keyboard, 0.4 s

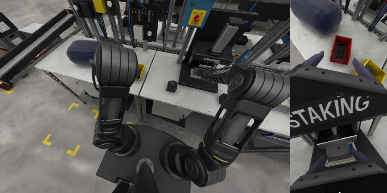R 465 599 578, 22 65 72, 96 0 -30, 95. L -254 534 604, -20 79 58, 95 0 32, 110. Camera 687, 0 86 50, 100 0 0

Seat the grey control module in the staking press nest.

R> f14 w2 x6
